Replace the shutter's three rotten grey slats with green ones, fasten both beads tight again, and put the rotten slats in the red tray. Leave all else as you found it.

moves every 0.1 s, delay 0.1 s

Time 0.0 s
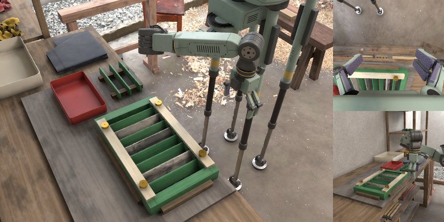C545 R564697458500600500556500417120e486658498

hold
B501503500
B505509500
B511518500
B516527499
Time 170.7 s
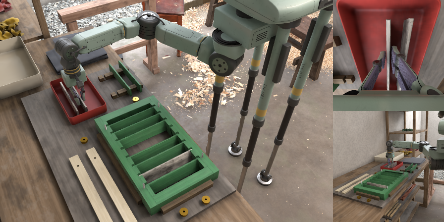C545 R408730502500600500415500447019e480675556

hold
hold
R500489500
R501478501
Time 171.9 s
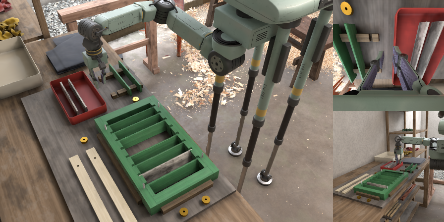C545 R431717517499600500415499447023e495667576

R542503526
R539505524
R529507517
R518508511
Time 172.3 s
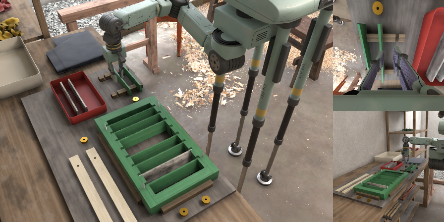C545 R448719528499600500415499448023e511668589

R508505505
hold
hold
hold
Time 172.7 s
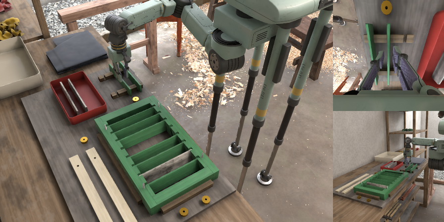C545 R451720529500600500415500447023e516669592

hold
R499510501
R499519502
R499523502
R499519502
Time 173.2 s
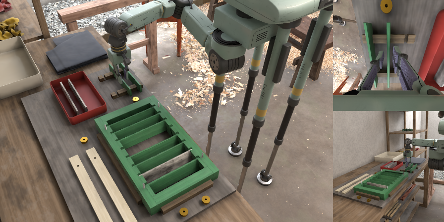C545 R451723530500600500415500447023e515671592

R499511502
hold
R500500500
R500500499500499500478
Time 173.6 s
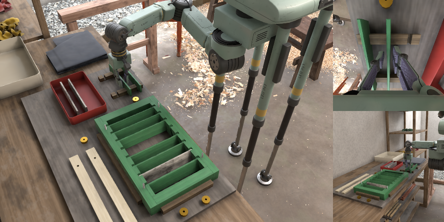C545 R450729531500600500415500447023e516674593

hold
R500500500
hold
hold
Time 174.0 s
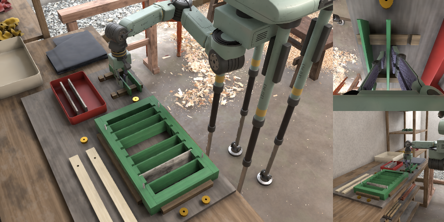C545 R450730530500600500415500447016e515674593

hold
hold
hold
hold
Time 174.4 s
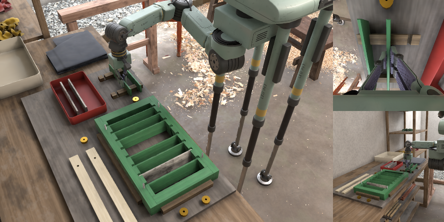C545 R450730530500600500415500447008e515674593

hold
R500489500
R500476499500501500500
R502461494499504500500
R504454486498508499500
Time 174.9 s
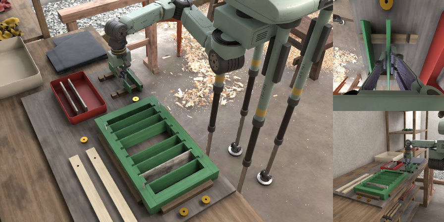C545 R450726530500600500415500447007e516672592

R507458472496515496500
R509468459493522494500
R512481449492527493500
R513491446492530492500
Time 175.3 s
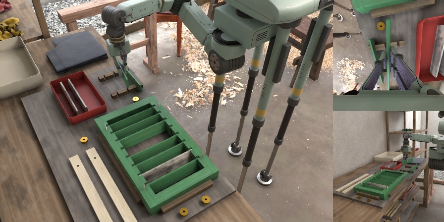C545 R453707519504600493406502467007e512662588

R514497443492531490500
R514500444493530489500e484489483
R514501443494531488500e483491482
R514500444494530488500e478505483
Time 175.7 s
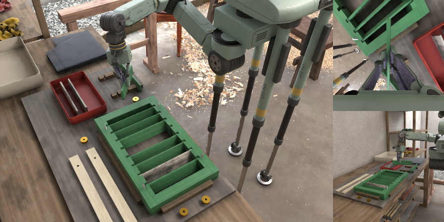C545 R459705495512597480402514510007e505657580

R513500444494529487500e478507483
R513501444495529485500e480499479
R514503444496529484500
R514506445496528484500
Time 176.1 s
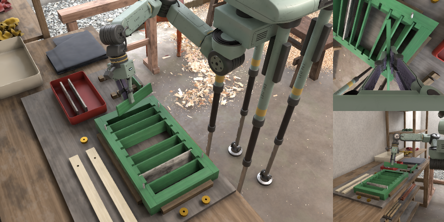C545 R465705471519592466420534548007e496657571

R512513452497524485500
R509520461497520487500
R505523476498512492500
R501521492
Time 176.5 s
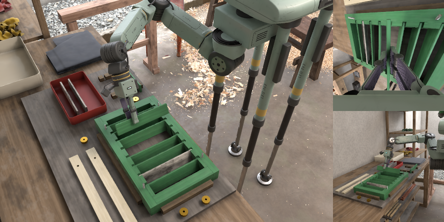C545 R471710450525586455451551571007e489656562

R500513500499501500500
R500505500
hold
R499500500501500500500
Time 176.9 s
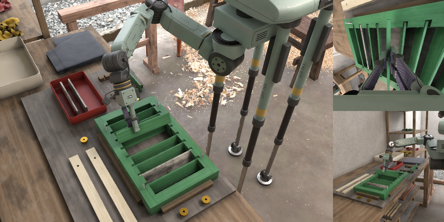C545 R471716448525585453455553572007e487659562

hold
R500500501
hold
hold
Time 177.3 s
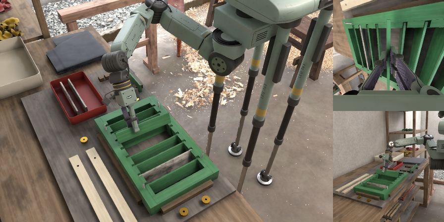C545 R471716448525585454455553572007e487658561

hold
R502504498
R503507496499499500500
R503508495
R502507496
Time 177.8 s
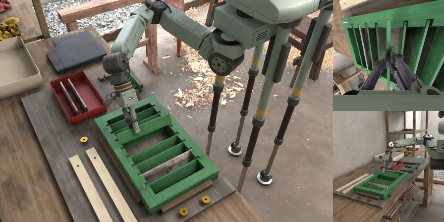C545 R472717448525585454455553572007e487659561

R502505498
R503504500
R502504500501500499500
R501506499
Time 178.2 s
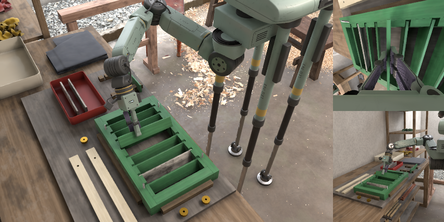C545 R473720446525585453455553571007e486660561

R502509496501499498500
R503512493
R505515492501499499500
R505516491
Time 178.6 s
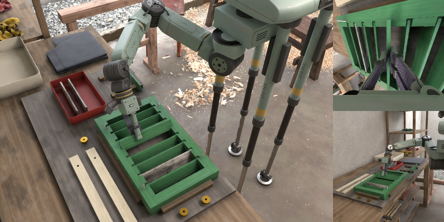C545 R474724445528584454455553572007e484662558

R504514493
R503510495
R502505498
hold
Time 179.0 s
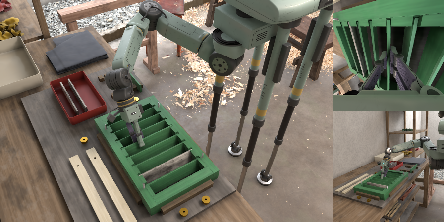C545 R475729441528585455455553572007e482663555

hold
R500500500
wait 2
R500500500500500500515
hold
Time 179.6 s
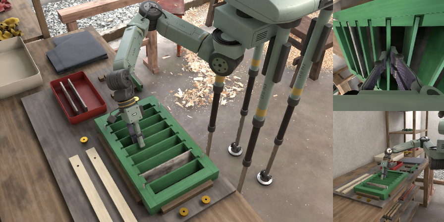C545 R476730441528585455455553572007e482663555

hold
hold
hold
hold
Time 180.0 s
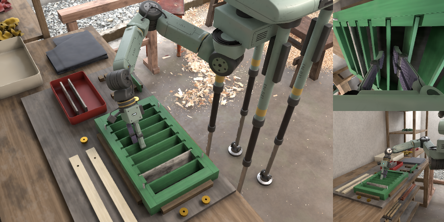C545 R476730441528585455455553572023e482663555

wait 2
R497491505
R494480510
R492473512
R495472508
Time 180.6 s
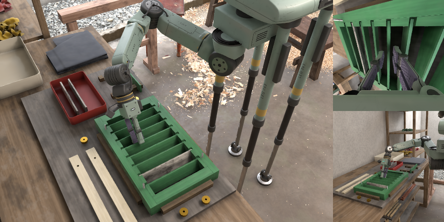C545 R474724444528585455455553572023e483662557

R504478493
R515488475
R523495462e487496471
R527498455e483503466
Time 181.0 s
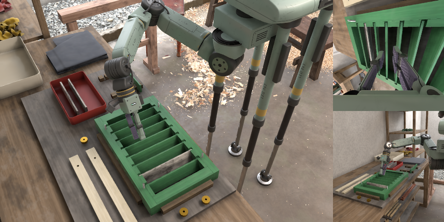C545 R477716439528585455455553572023e484658555

R529503454e484501462
R526508459e488497463
R518513471
R509515484
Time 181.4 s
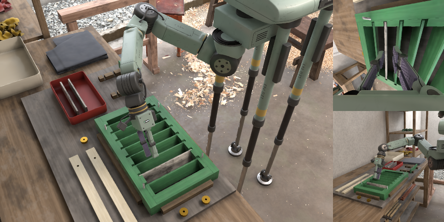C545 R489718420528585455455553572023e478657539

R503510494
hold
R500500500
hold
hold
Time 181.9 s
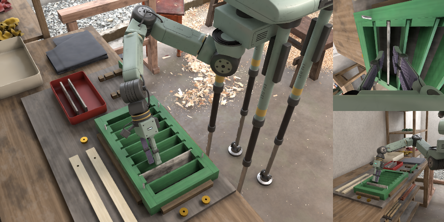C545 R490722418528585455455553572023e476658535

R502508496
R505515492
R506518490
R505515492500500500478
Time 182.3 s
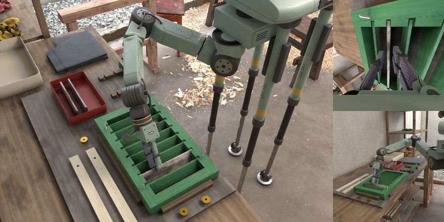C545 R492726415528585455455553572023e475659533

R502509496
R501504498
hold
hold
